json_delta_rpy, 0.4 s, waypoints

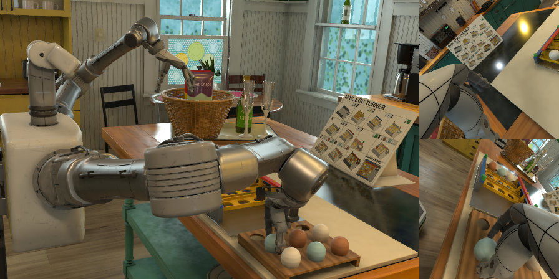R 503 -366 62, 0 0 -100, 32 95 0, 32, tips 13 17 134, 16 84 136, 7 47 80, -11 44 71. L 543 359 296, 0 0 -100, -94 34 0, 104, tips 9 10 133, 25 -112 135, 6 -113 135, -11 -113 131. Base. Camera -71 -1136 561, 44 86 -27, 89 -44 4

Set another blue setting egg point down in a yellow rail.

{"right": {"position": {"x": -0.4, "y": 0.0, "z": -0.1}, "rotation": {"roll": 0.2, "pitch": 0.0, "yaw": -0.9}, "grip": 0.25, "thumb": {"thumb_x": 1.0, "thumb_y": 4.0, "thumb_z": 0.0}, "index": {"index_x": 0.0, "index_y": -5.1, "index_z": 0.0}, "middle": {"middle_x": 0.0, "middle_y": 0.0, "middle_z": -0.4}, "ring": {"ring_x": 0.0, "ring_y": -0.2, "ring_z": -0.6}}, "left": {"position": {"x": -0.3, "y": 0.7, "z": -0.1}, "rotation": {"roll": 0.3, "pitch": -0.2, "yaw": 0.2}}, "base": {"forward": -0.5, "left": 0.8, "turn_left": 0.0}}
